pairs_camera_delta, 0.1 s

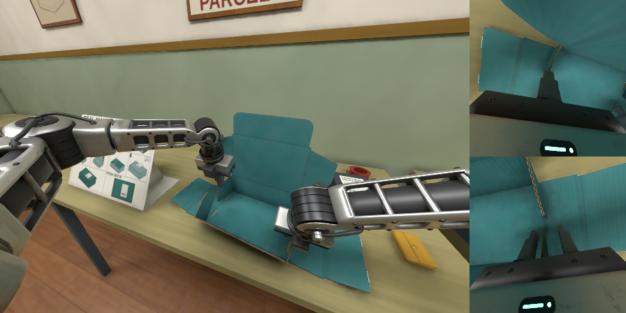R 164 209 414, 19 59 78, 91 19 -37, 40. L -48 91 542, 12 74 67, 91 18 -37, 0. Base. Camera 410, 0 -89 -46

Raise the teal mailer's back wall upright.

R: position x=+12 y=-4 z=+27 rotation rx=-0.1 ry=+0.0 rz=+0.0 grip=-5 | L: position x=+0 y=+3 z=+3 rotation rx=-0.4 ry=-0.1 rz=+0.2 grip=+1 | base forward=+0 left=+0 turn_left=+0.0
